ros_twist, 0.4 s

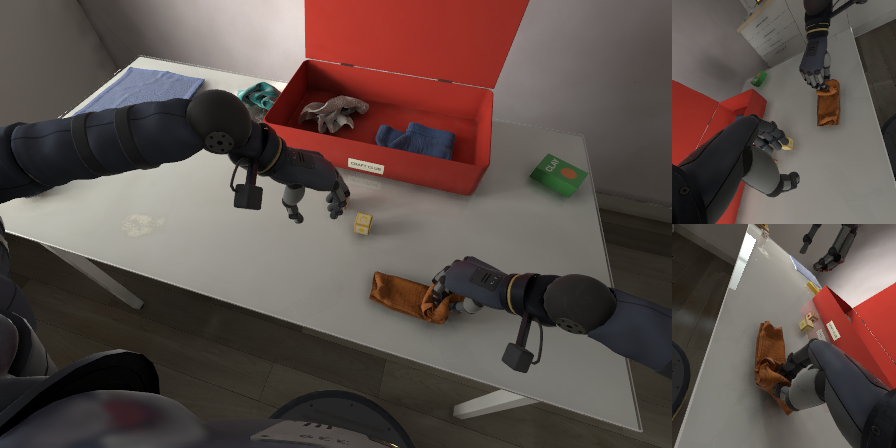R 386 -120 31, 5 9 -99, 47 88 10, 5, tips 15 34 124, 21 56 126, 5 54 126, -13 49 122, -27 50 109. L 427 135 161, 0 1 -100, -48 88 0, 44, tips 15 -17 124, 21 -77 125, 4 -76 125, -13 -77 121, -28 -79 109. Base. Head 15 55. Camera 120 18 600, 55 15 -82, 26 -97 0

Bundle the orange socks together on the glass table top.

right_twist: {linear: {x: 0.002, y: 0.019, z: 0.045}, angular: {x: -0.14, y: 0.03, z: 0.10}}
right_gripper: {position: 0.000}
right_thumb: {thumb_x: 0.000, thumb_y: 0.003, thumb_z: 0.000}
right_index: {index_x: 0.000, index_y: 0.000, index_z: 0.000}
right_middle: {middle_x: 0.001, middle_y: -0.003, middle_z: 0.000}
right_ring: {ring_x: 0.000, ring_y: -0.005, ring_z: 0.001}
right_little: {little_x: 0.000, little_y: -0.003, little_z: -0.001}
left_twist: {linear: {x: 0.000, y: 0.000, z: 0.000}, angular: {x: 0.00, y: 0.00, z: 0.00}}
left_gripper: {position: 0.044}
left_thumb: {thumb_x: 0.000, thumb_y: 0.000, thumb_z: 0.000}
left_index: {index_x: 0.000, index_y: 0.000, index_z: 0.000}
left_middle: {middle_x: 0.000, middle_y: 0.000, middle_z: 0.000}
left_ring: {ring_x: 0.000, ring_y: 0.000, ring_z: 0.000}
left_little: {little_x: 0.000, little_y: 0.000, little_z: 0.000}
cmd_vel: {linear: {x: 0.000, y: 0.000}, angular: {z: 0.000}}
head: {pan: 0.00, tilt: 0.00}
